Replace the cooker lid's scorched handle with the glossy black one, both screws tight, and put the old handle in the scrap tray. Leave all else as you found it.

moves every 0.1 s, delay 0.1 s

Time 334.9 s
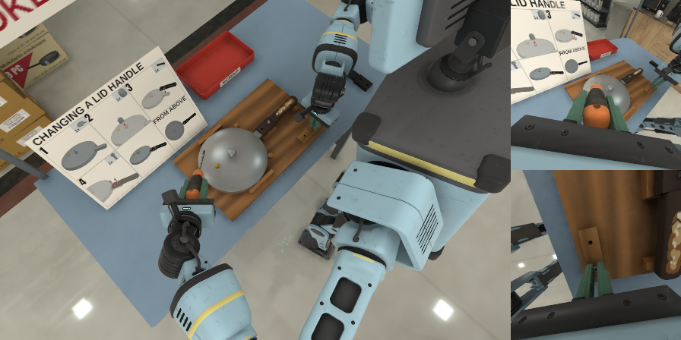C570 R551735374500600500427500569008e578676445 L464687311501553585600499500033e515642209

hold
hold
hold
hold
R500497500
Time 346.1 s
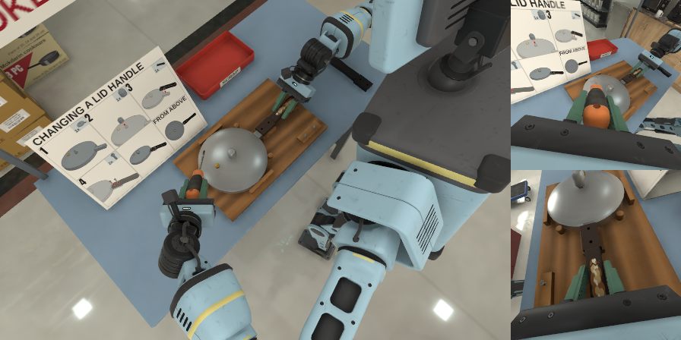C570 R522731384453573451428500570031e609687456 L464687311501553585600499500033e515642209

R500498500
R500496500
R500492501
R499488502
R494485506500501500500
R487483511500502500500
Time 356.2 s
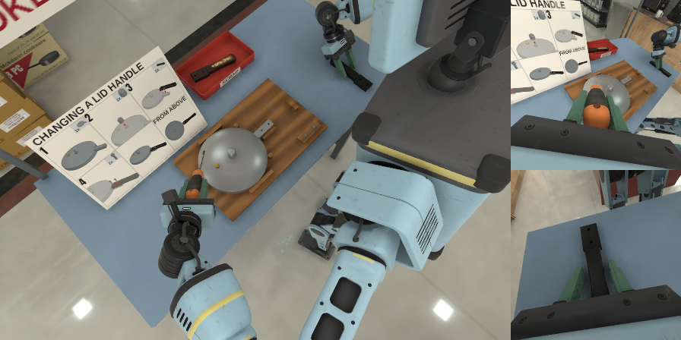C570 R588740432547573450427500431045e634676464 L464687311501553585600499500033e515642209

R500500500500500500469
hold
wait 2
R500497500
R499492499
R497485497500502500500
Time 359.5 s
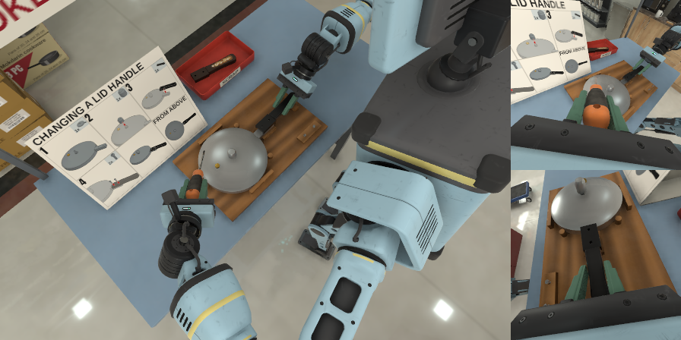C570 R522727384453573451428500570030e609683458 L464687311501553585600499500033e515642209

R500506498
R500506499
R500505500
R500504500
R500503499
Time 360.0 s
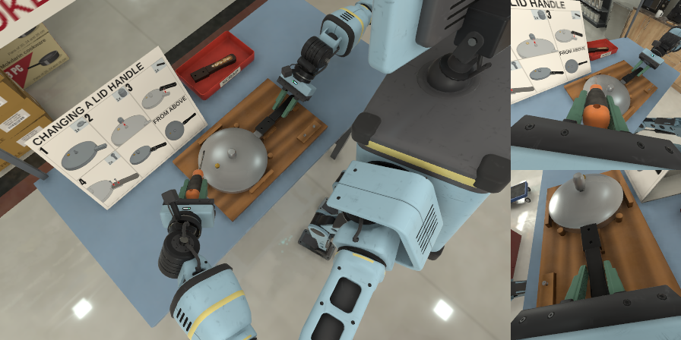C570 R522729384452573451429500570030e609685458 L464687311501553585600499500033e515642209

R500502499
hold
hold
hold
R499502500501500500513
hold
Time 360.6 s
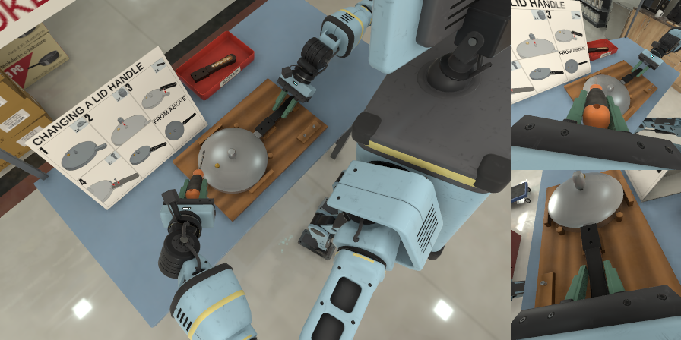C570 R522730384452573451429500570030e609685457 L464687311501553585600499500033e515642209

hold
R500500500
R501497500500500500509
R501493500
R501487499500500499500e496491503
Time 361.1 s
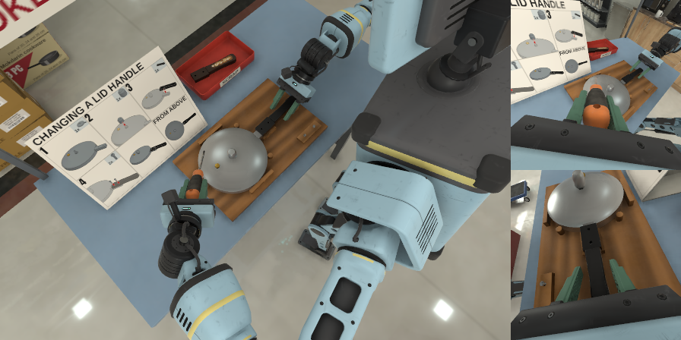C570 R522730383452573452429500570052e609686457 L464687311501553585600499500033e515642209

R501479497500500498500
R507476491502499495500
R516479482505497490500
R524485477508497484500
R533493476513497480500
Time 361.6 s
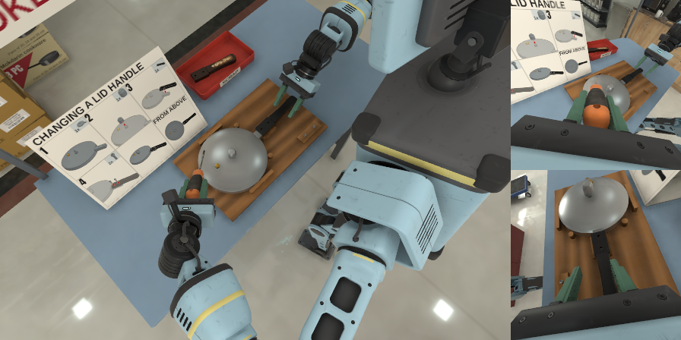C570 R525720379459578453428503569052e603679458 L465687311501553585600499500033e515642209

R538502481517497480479e459481485
R538510491520498482500
R534516501522499485472
R529521506522500488500
R521522508517500492500
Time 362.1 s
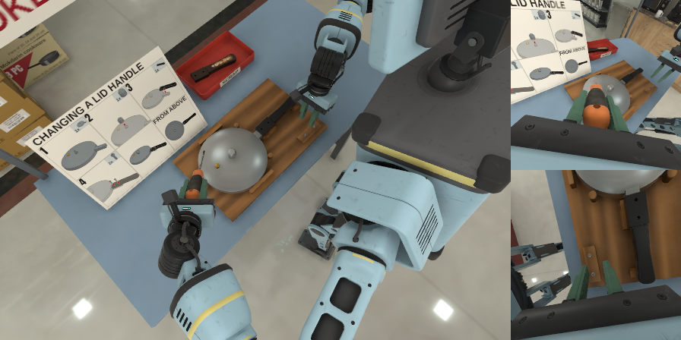C570 R544723372491598482427506568020e584672451 L464687311501553585600499500033e515642209

R512521506511500495500
R506518503
R502514501502500499500
R501510500
R500506500
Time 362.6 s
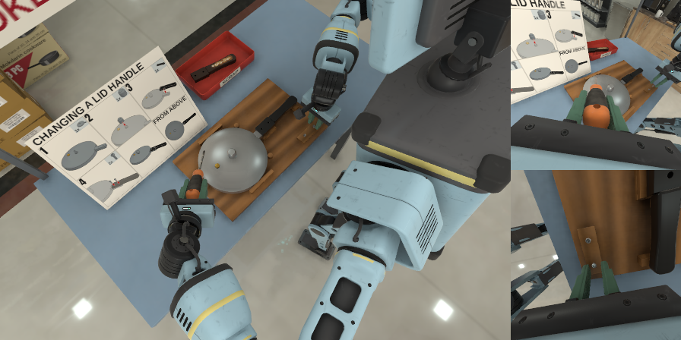C570 R551733375500600500428500569020e578674446 L464687311501553585600499500033e515642209

R499503500500500500480
hold
hold
R500500500
hold
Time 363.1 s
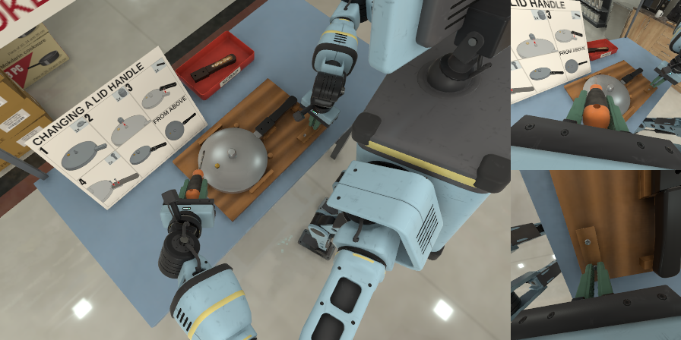C570 R551735375500600500428500569008e578675446 L464687311501553585600499500033e515642209

hold
R500498500
R500495500
R498489500
R495484499
R486481498
R476481497
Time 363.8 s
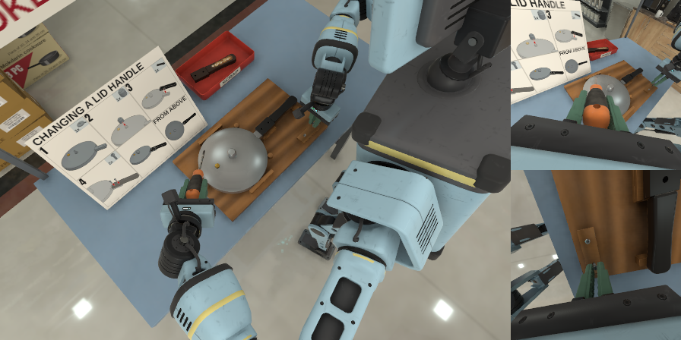C570 R550730374500600500428500569008e577673446 L464687311501553585600499500033e515642209

R468484495
R462488494
R459491494
R457493494
R456495494499500501500
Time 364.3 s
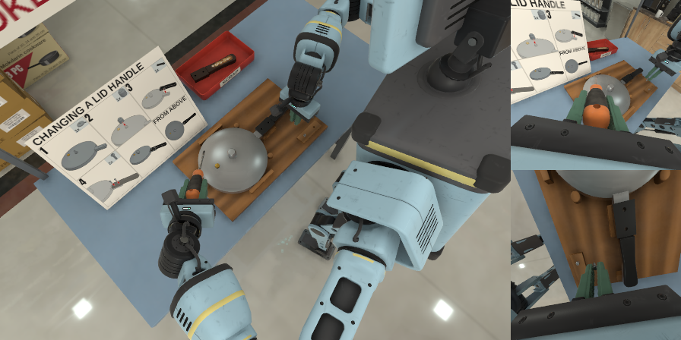C570 R532722372501600501428500569008e568667439 L464687311501553585600499500033e515642209

R458498494
R465501495
R471502496
R481504497
R491505499500500500500
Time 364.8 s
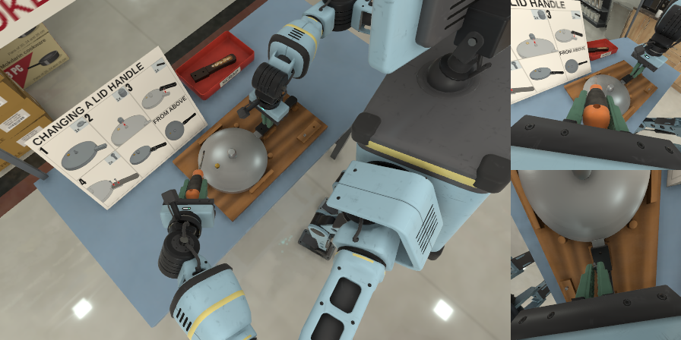C570 R510722370500600500428500569008e560666428 L464687311501553585600499500033e515642209

R498504500
R500502500
hold
hold
hold
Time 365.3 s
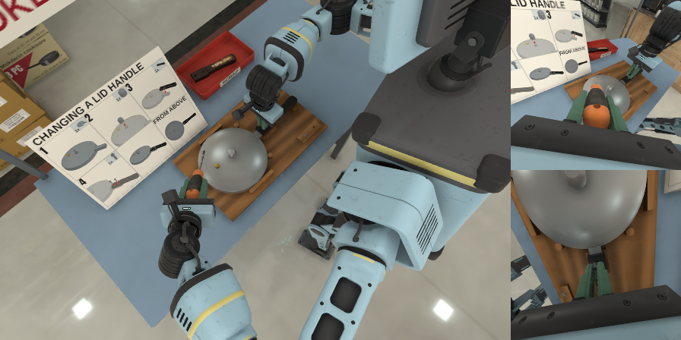C570 R508723369500600500428500569008e559666426 L464687311501553585600499500033e515642209

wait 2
R500500500501500502500
R500500501503500504500
R499500501505500506500
R499500501506500507500
R499500501505500507500
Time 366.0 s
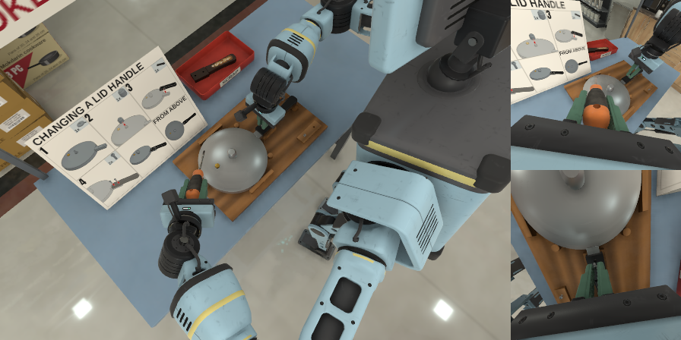C570 R508723370493600505428491569008e559665427 L464687311501553585600499500033e515642209

R499500501504500505500
R500500501
hold
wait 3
R500501500
R499503500
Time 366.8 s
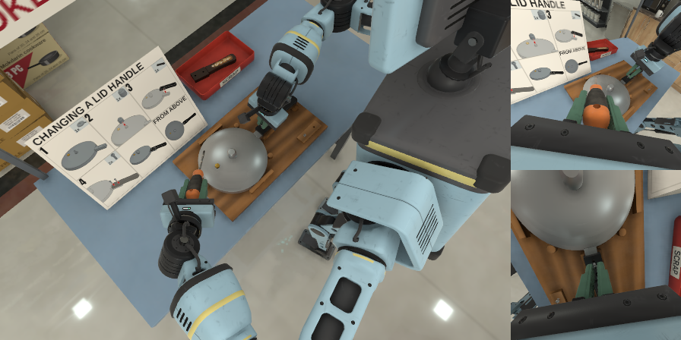C570 R508723370488599510429484568008e559664427 L464687311501553585600499500033e515642209

R499505500
R499505499
R499504500
R500504501
R501505501
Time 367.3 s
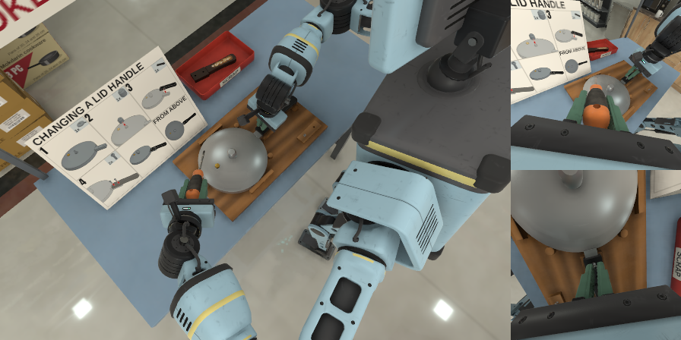C570 R507726370488599510429484568008e559665426 L464687311501553585600499500033e515642209

R501505500
R500505500
R500506500
R500506500
R500505500
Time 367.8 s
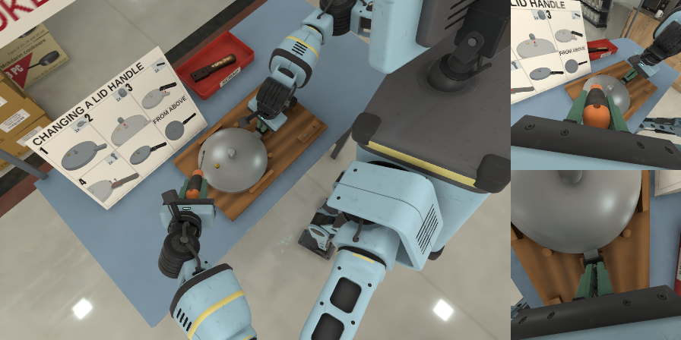C570 R507729370488599510429484568008e559667426 L464687311501553585600499500033e515642209

R500504500
R500500500
hold
hold
hold
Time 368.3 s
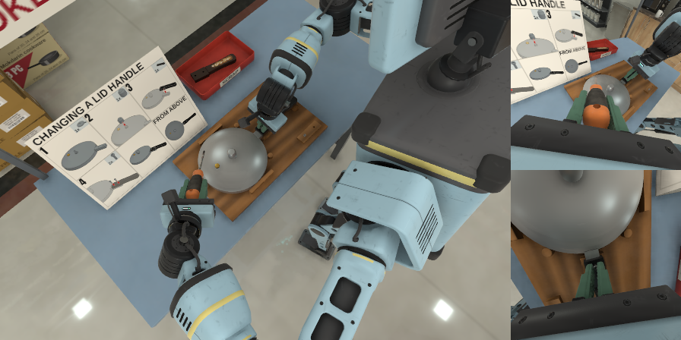C570 R507729370488599510429484568008e559667426 L464687311501553585600499500033e515642209

hold
hold
R499500500500500500512
hold
hold
hold
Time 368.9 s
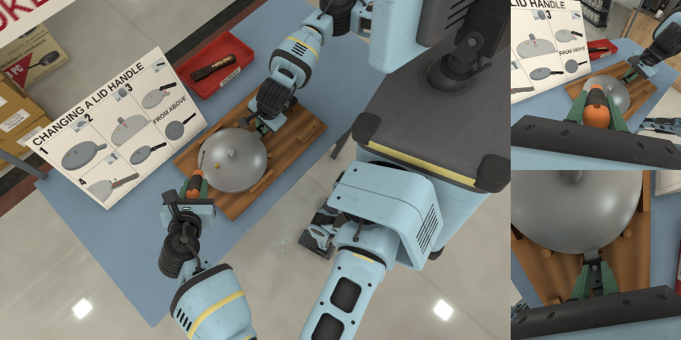C570 R507729370488599510429484568020e559667426 L464687311501553585600499500033e515642209

R501499500
R501496500
R501493500498500498500
R503491499496500495500
R509492498495500493500
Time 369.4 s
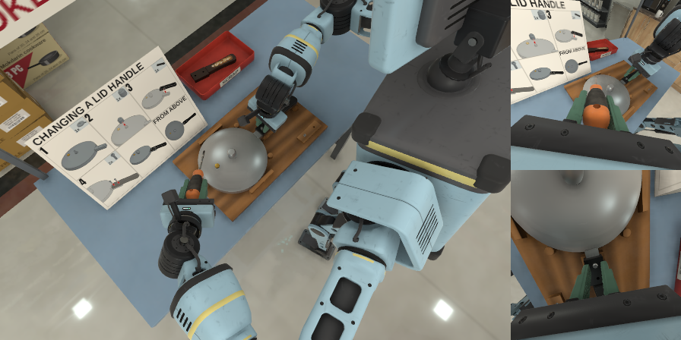C570 R508727370490599508428487569020e559666427 L464687311501553585600499500033e515642209

R518494497494500493500
R529497497495500494500
R539500498497500496500
R544503497
R544506497
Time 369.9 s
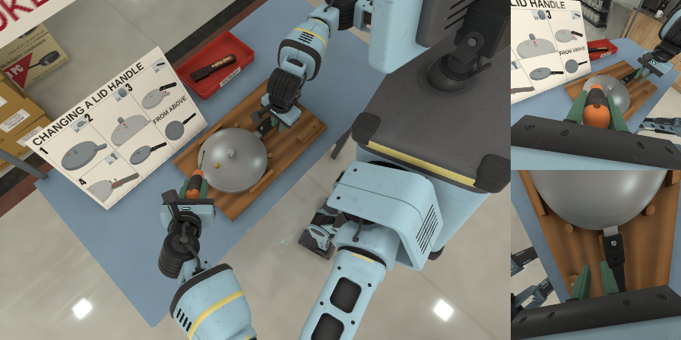C570 R523725368500600500428500569020e563668432 L464687311501553585600499500033e515642209

R540511497
R535517497
R526518498
R514516499
R505512500
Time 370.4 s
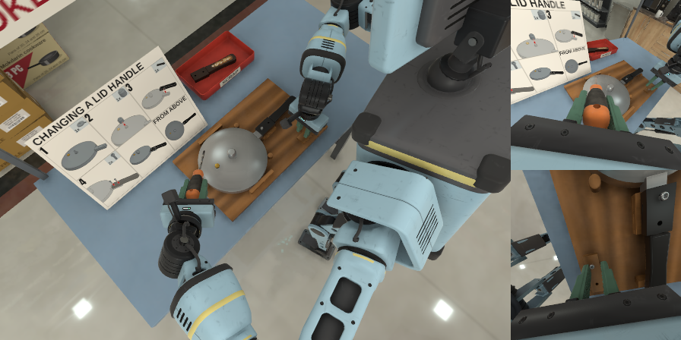C570 R541732367500600500428500569020e570674438 L464687311501553585600499500033e515642209

R502507500
R500503500
hold
hold
R500500500500500500480
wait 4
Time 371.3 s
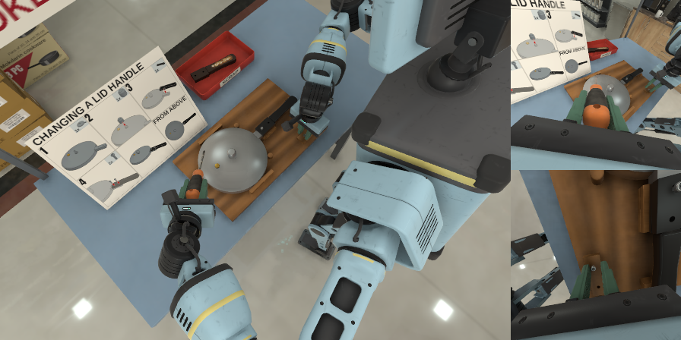C570 R542735367500600500428500569020e571676438 L464687311501553585600499500033e515642209

hold
hold
hold
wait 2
R500498500
R499495500
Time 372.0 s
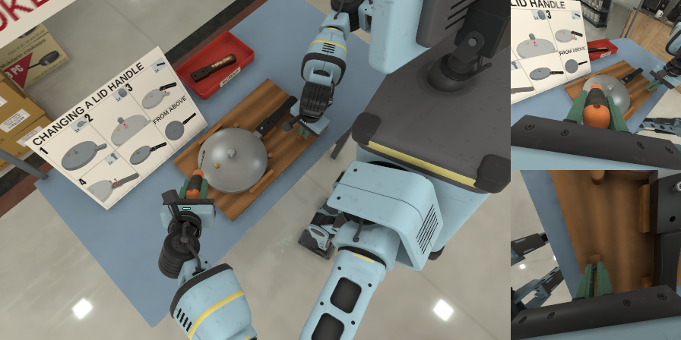C570 R542735367500600500428501569008e571676438 L464687311501553585600499500033e515642209

R498489500
R496485501
R489481503
R481480506
R473482509
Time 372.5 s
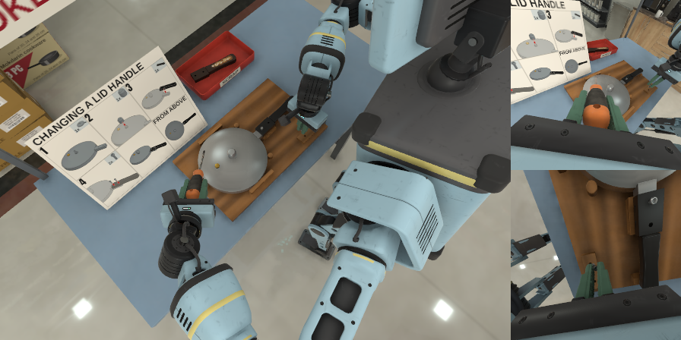C570 R539727368500600500428500569008e569672438 L465687311501553585600499500033e515642209

R466486511
R462490511
R462494511
R467498510
R474502508
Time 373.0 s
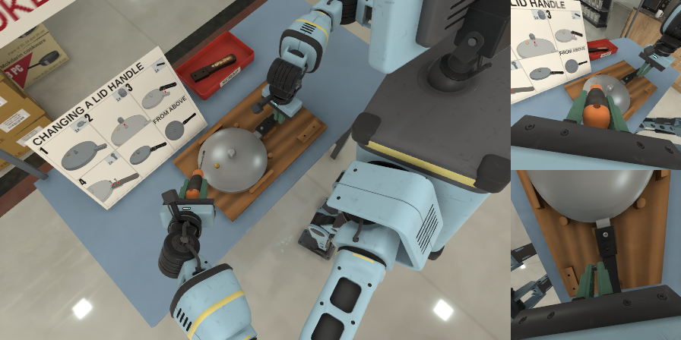C570 R519721374501600500428500569008e565666436 L464687311501553585600499500033e515642209

R484504505
R493504502
R498504500
hold
R500501500
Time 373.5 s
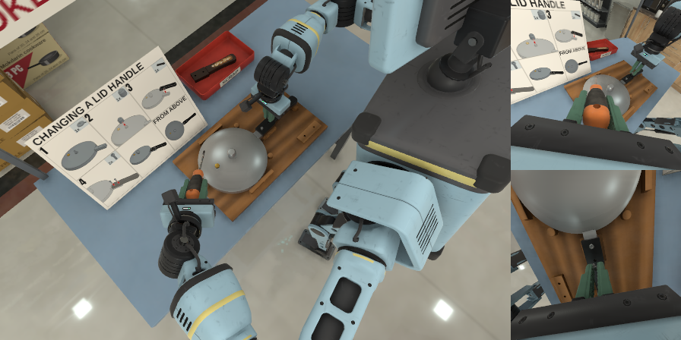C570 R513723376500600500428500569008e564666433 L464687311501553585600499500033e515642209

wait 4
R500501500
R499503500
R498505500
R497505500
R497504500
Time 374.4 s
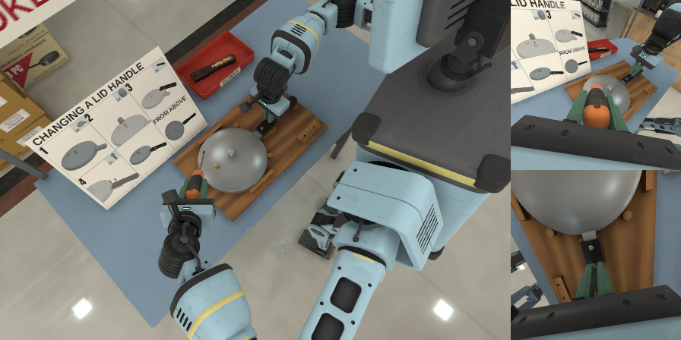C570 R513724376500600500428500569008e564667433 L464687311501553585600499500033e515642209

hold
R500501501
R501502501
R501503501
R500504500
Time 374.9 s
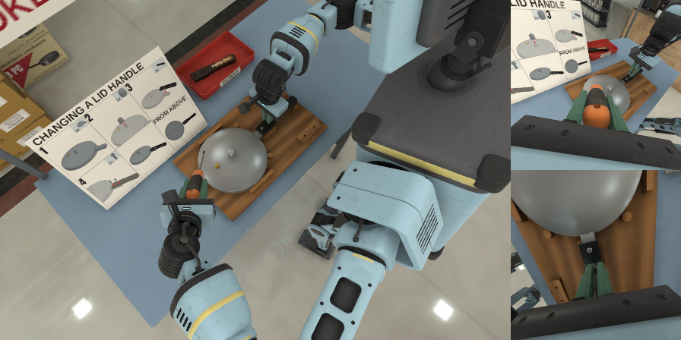C570 R512726376500600500428500569008e564668433 L464687311501553585600499500033e515642209

R500505500
R500506500
R500506500
R500506500
R500499500
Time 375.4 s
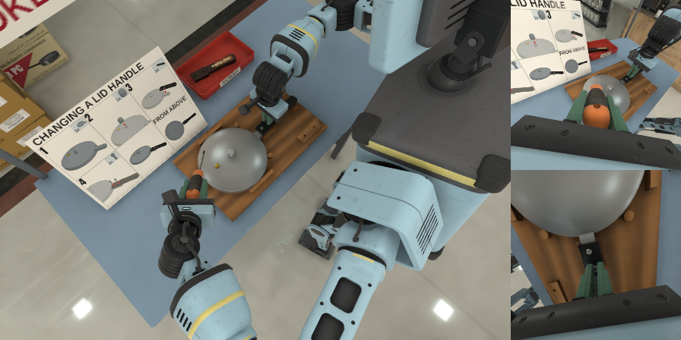C570 R512728376500600500428500569008e564669433 L464687311501553585600499500033e515642209

hold
hold
hold
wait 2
R500501500
R500502500
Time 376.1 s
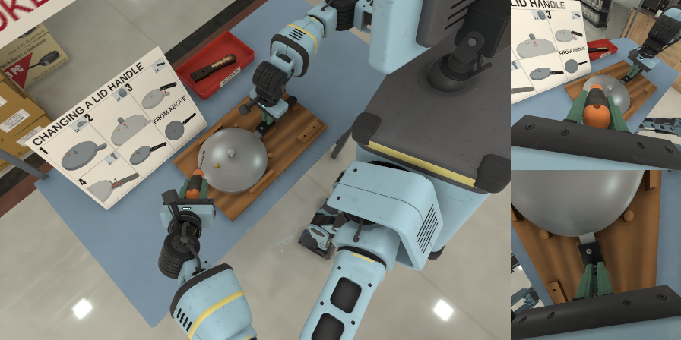C570 R512728376500600500428500569008e564669433 L464687311501553585600499500033e515642209

R500503500
R500504500
R500500500
hold
hold
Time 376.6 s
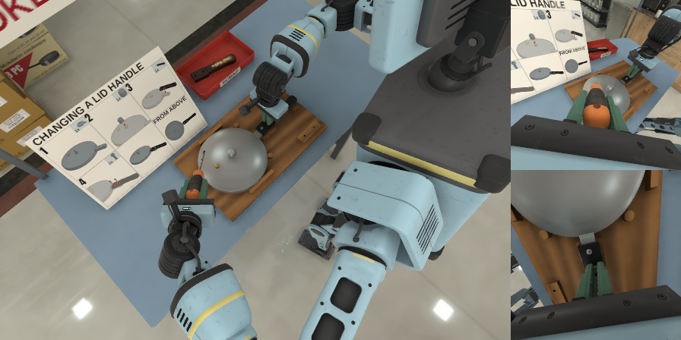C570 R512728376500600500428500569008e564669433 L464687311501553585600499500033e515642209

hold
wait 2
R501500500
R501501501
R500501501
hold
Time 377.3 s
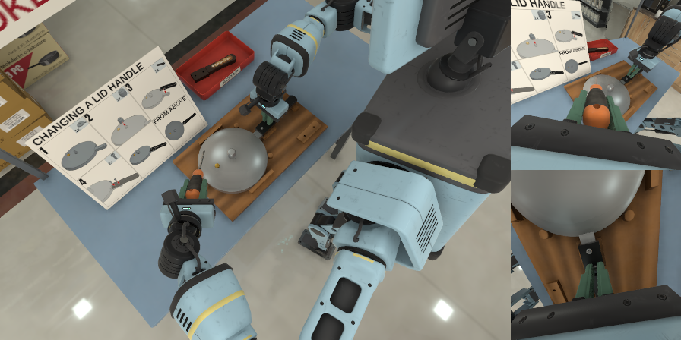C570 R512728376500600500428500569008e564669433 L464687311501553585600500500033e515642209

R499501500
hold
R499501499
hold
R500501499
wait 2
R501501500
hold
R500501500
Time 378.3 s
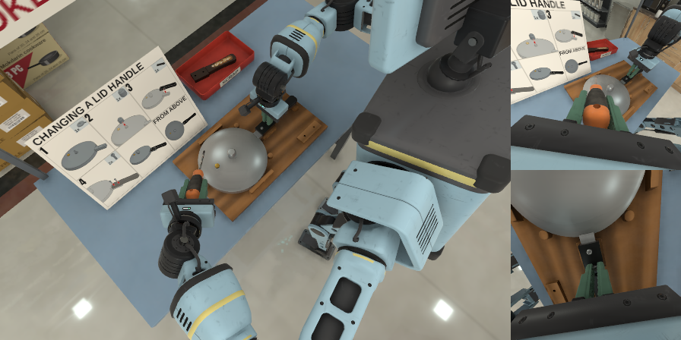C570 R512728376500600500428500569008e564669433 L464687311501553585600499500033e515642209

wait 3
R500502500
R500504500
R500500500
hold
hold
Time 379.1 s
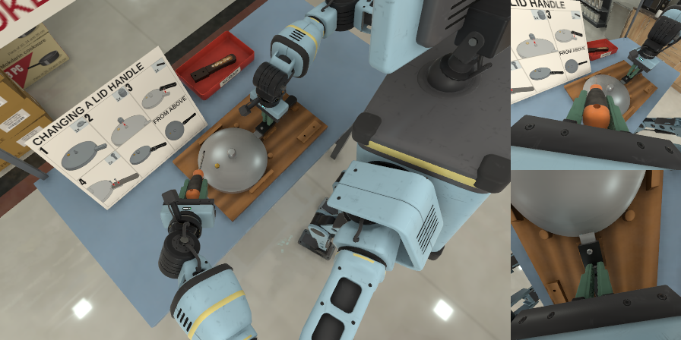C570 R512729376500600500428500569008e564669433 L464687311501553585600499500033e515642209

hold
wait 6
R499500499
hold
hold
hold
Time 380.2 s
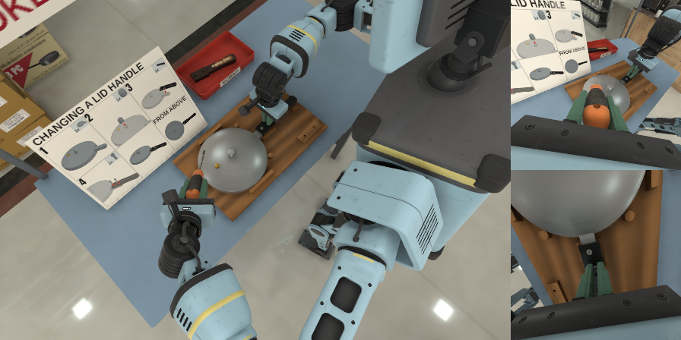C570 R512729376500600500428500569008e564669432 L464687311501553585600500500033e515642209

R499501499
R499503499
R500500500
hold
hold
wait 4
